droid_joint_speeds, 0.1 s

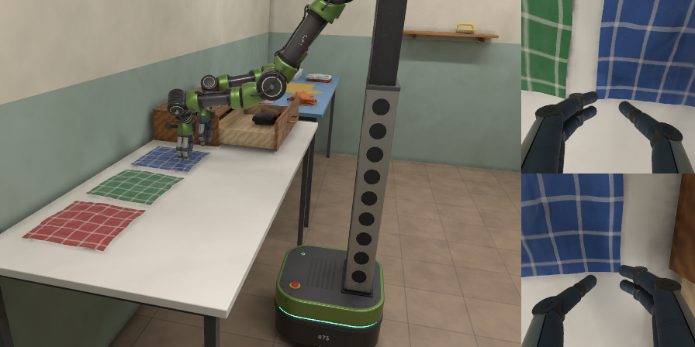R joints -22 29 51 40 -68 100, 593 53 65, 0 0 -100, 0 -100 0, 31, tips 0 -25 145, 12 23 146, -12 23 146. L joints 11 24 60 39 -92 77, 597 249 64, 0 1 -100, -1 -100 -1, 30, tips 0 24 146, 12 -23 147, -12 -23 147. Torso joints 751. Base. Camera -32 1772 642, 20 -91 -37, -97 -22 3

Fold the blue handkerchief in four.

[0.00, 0.09, -0.32, 0.07, 0.17, -0.16, 0.75, 0.000, 0.000, 0.000, 0.000, 0.000, 0.000, 0.000, 0.000, 0.000, -0.01, 0.05, -0.25, 0.00, 0.16, -0.12, 0.76, 0.000, 0.000, 0.000, 0.000, 0.000, 0.000, 0.000, 0.000, 0.000, 0.000, 0.000, 0.000, 0.00]
